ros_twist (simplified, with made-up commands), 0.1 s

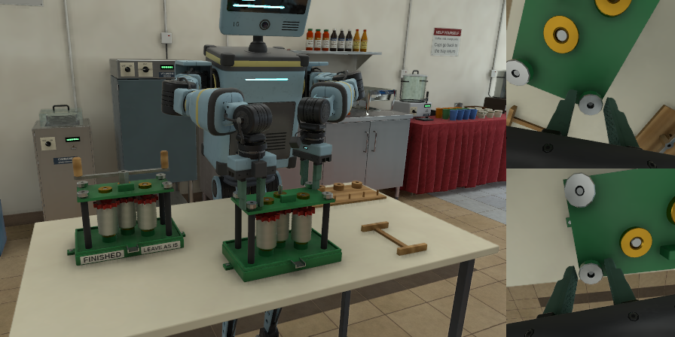R 609 -273 193, 0 0 -100, -11 99 0, 37. L 520 -52 193, -1 0 -100, -98 -21 1, 37. Base. Camera 1469 -644 540, -88 38 -27, 40 92 1

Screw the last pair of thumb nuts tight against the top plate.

right_twist: {linear: {x: 0.000, y: 0.000, z: 0.000}, angular: {x: 0.00, y: -0.01, z: 0.03}}
right_gripper: {position: 0.037}
left_twist: {linear: {x: 0.000, y: 0.000, z: 0.000}, angular: {x: 0.00, y: 0.00, z: 0.00}}
left_gripper: {position: 0.037}
cmd_vel: {linear: {x: 0.000, y: 0.000}, angular: {z: 0.00}}
